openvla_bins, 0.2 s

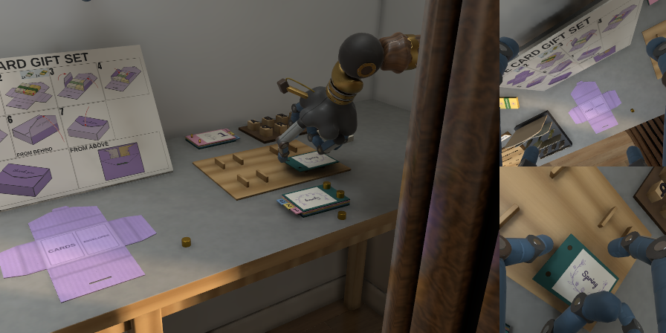R 130 -36 1132, -26 59 76, 87 -20 46, 125, tips 0 -62 179, 55 0 179, 0 82 179, 26 0 113. L -363 -331 919, 0 90 44, 67 -33 66, 195, tips 0 110 179, 110 0 179, 0 -110 179, -110 0 179. Camera 470, 0 -92 -40

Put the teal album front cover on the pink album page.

128 128 128 128 128 129 162 128 128 128 128 128 128 128 128 128 128 128 128 128 128 128 128 128 128 255 128 128 128 128 128 128 128 128 128 128 128 128
